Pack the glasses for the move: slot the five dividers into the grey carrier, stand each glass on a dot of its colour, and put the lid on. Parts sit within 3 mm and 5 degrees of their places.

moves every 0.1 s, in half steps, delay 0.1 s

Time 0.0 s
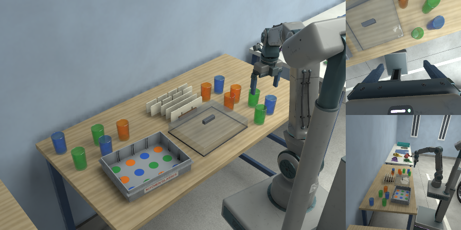C537 R594711567500600500587500549110e594621485

hold
R500494500
R500480500e500482500
R500462500e500464500
R500450500e501452498
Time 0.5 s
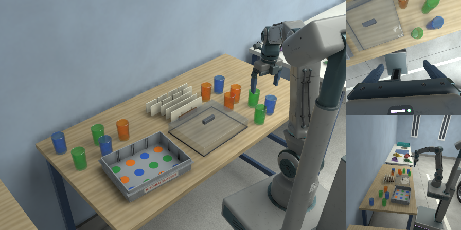C537 R594707567500600500587500549110e594618485

R500448500e501454498
R500452500e501456498
R500462500e499458502
R500480500e496468505
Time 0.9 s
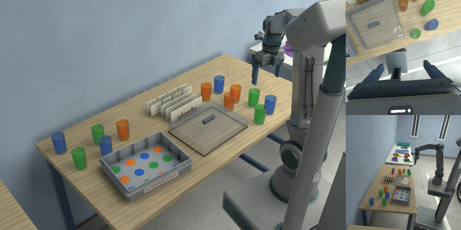C537 R594697567500600500587500549110e594608485

hold
hold
hold
hold
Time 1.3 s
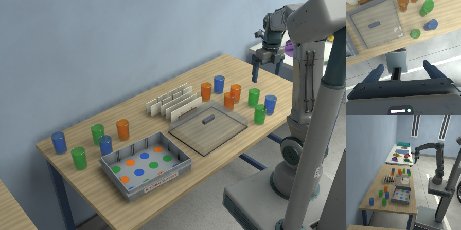C537 R594697567500600500587500549110e594607485

hold
B503500506
B511500517
B520501534
R496502502 B529501549
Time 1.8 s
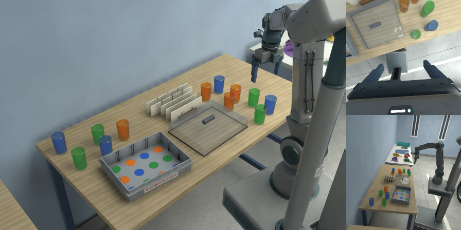C537 R590696568500600500586500551110e590606488

B536502561
R497500500 B542503569
B546503576
R497500500 B547503577
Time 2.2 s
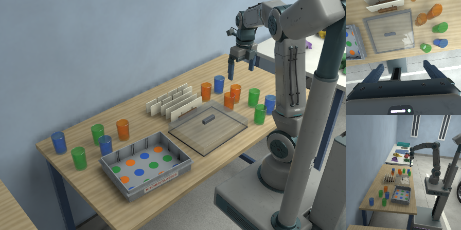C537 R560697576500600500575500566110e574607497

B546503575
B544503573
B540503566
B533502555
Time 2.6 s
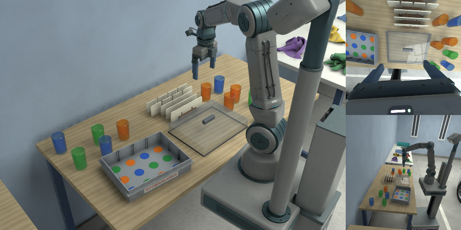C537 R523697577500600500560500580110e554607503

B525502541
B517501525
B508501511
R503500502
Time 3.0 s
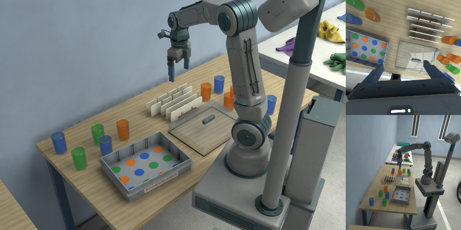C537 R504697575501600500551500586110e546607505

hold
R503498500
hold
hold
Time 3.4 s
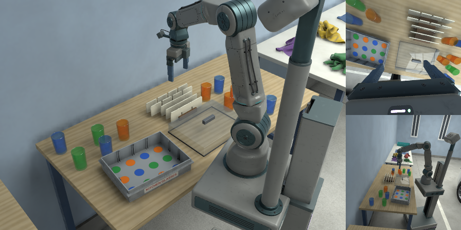C537 R505697576500600500551500586110e546606505

hold
hold
hold
R498512513500496500500 B500500500
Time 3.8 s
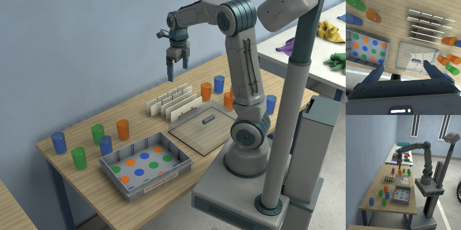C537 R505697575500600500551500586110e546606505

R494526531500488500500
R488550559500472500500
R484568581500454500500
R484578591500442500500
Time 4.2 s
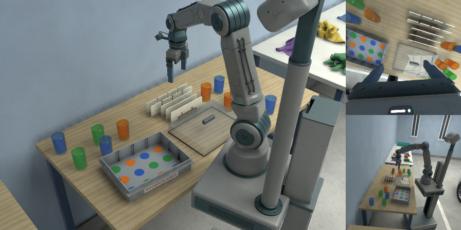C537 R503703583500600500539500592110e536611514

R485578589500434500460
R486572585502430501460
R486568582502430501460
R486568582502430501460
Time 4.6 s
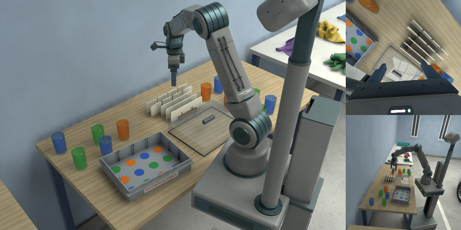C537 R500719601500600499493501600070e528621531

R484572584502430501460
R482576590502432501483
R483580592502438501500
R485572579502452501500
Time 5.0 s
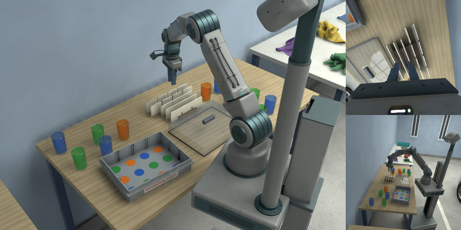C537 R497734619500600499447501585024e525636549

R490558560502470501500
R493542532503486500500
R496534515
R499518504
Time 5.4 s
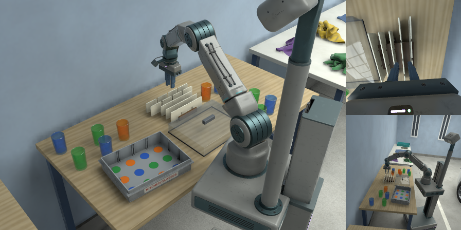C537 R495746630500600500432501573024e523646558

R500506503
hold
hold
hold
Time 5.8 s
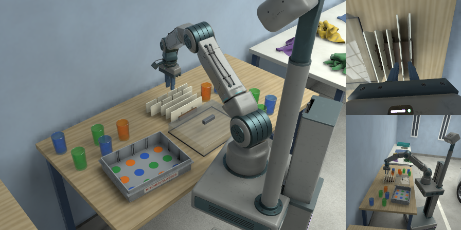C537 R495747630500600500432500574024e523647558

R506518499
R511540498
R513560500
R512566501e491532518
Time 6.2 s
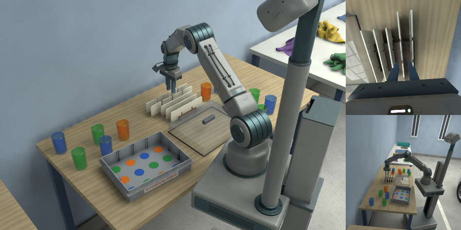C537 R497754630500600500432500574024e523649560

R507562500e491532516
R503550500e493526512
R500528500e497516508
R500508500500500500476e498506503
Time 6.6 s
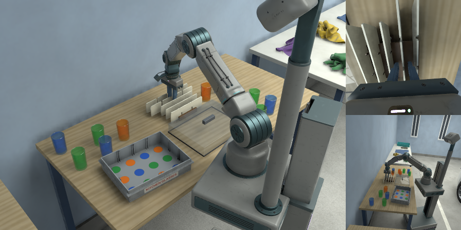C537 R498764630500600500432500574024e522655563

R500500500
hold
hold
R500498500
R500484500
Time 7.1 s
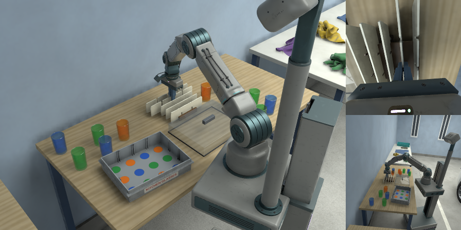C537 R498764630500600500432500574003e522655563

R500464500
R500438500
R500416497
R498402493
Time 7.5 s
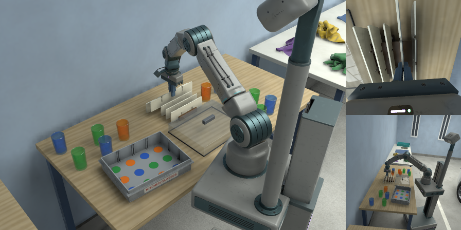C537 R498753630500600500432500573003e523649559

R496400482
R488424453
R479454421500502500500
R468482393500504500500e487440428
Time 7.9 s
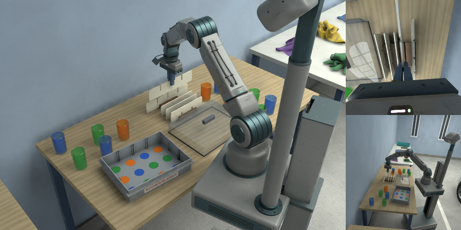C537 R496738621500600500433500574003e525636550

R463494377499504502500e486444422
R460500367497504500500
R461500365498504499500
R463500367498504499500
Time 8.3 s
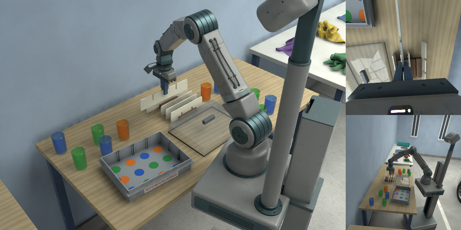C537 R488737595500600500435500576003e523626534

R463500367500506500500
R460500367500506500500
R460500367500506500500
R461500365
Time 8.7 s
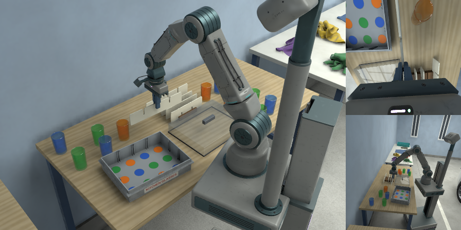C537 R479737568500600501438499578003e522619519

R463498367497504500500
R461498365497504500500e497484435
R462500368498504499500
R465506381500504500500
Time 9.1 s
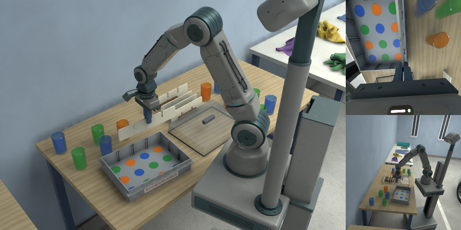C537 R472737540500600500440500580003e522615506

R470510400
R480524430
R488536456
R494544478
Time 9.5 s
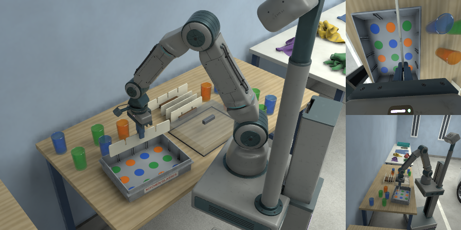C537 R467741525500600500441500581003e519616500

R496540492
R498524499
hold
R502500501
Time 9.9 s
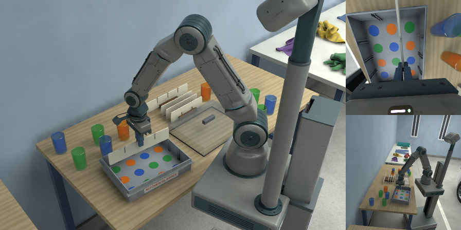C537 R467747523500600500441500581003e515618501

hold
hold
hold
R501506498
R502516497
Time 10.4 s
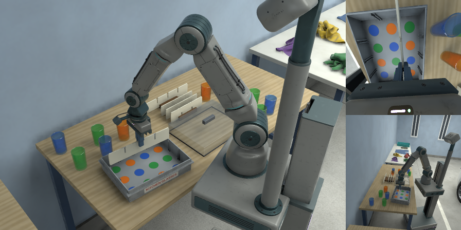C537 R467747524500600500441500581003e515618501

R502524497
R501528498
R502538501
R502548501
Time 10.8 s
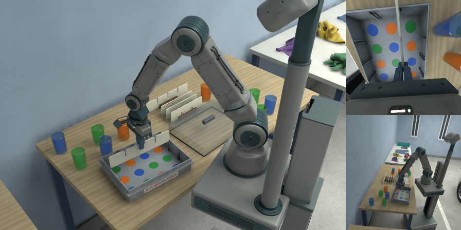C537 R467752523500600500441500581003e511621502

R500554500
R500552500
R500542500
R500528500
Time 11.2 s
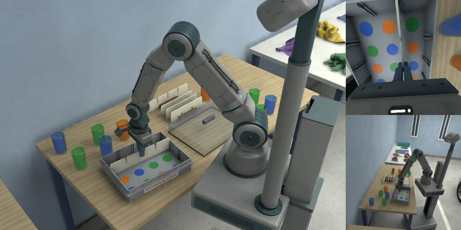C537 R467763523500600500441500581003e504627505

R500514500
hold
hold
hold
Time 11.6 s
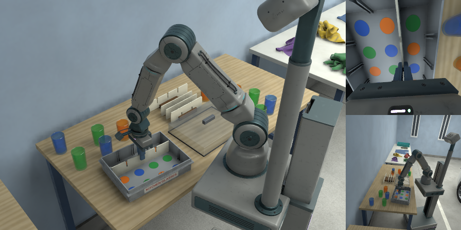C537 R467765523500600500441500581003e503628505

hold
R500506500498500499521
hold
R500504500500500500500
hold
